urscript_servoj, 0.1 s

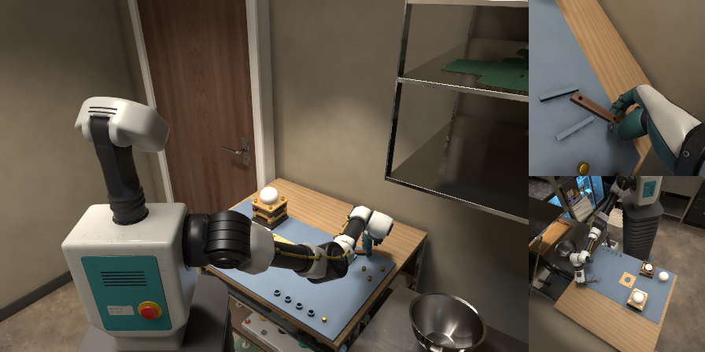R joints 30 42 49 50 -52 -25, 501 -608 25, 0 0 -100, 99 -11 1, 13, tips 15 31 125, 24 59 126, 7 60 126, -10 40 66, -21 39 59. Torso joints 443. Base. Camera -640 -303 983, 87 5 -48, 3 -100 -5
servoj([0.5214, 0.7364, 0.8527, 0.8778, -0.9129, -0.4396])
rq_move(220)
set_thumb([0.015, 0.031, 0.125])
set_index([0.024, 0.059, 0.126])
set_middle([0.007, 0.060, 0.126])
set_ring([-0.010, 0.040, 0.066])
set_little([-0.021, 0.039, 0.059])
set_torso([0.443])
set_base([0.000, 0.000, 0.0000])

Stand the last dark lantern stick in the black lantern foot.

servoj([0.5163, 0.7404, 0.8644, 0.8780, -0.9200, -0.4310])
rq_move(255)
set_thumb([0.016, 0.043, 0.122])
set_index([0.023, 0.056, 0.124])
set_middle([0.006, 0.055, 0.124])
set_ring([-0.010, 0.040, 0.063])
set_little([-0.021, 0.039, 0.057])
set_base([0.000, 0.000, -0.0002])
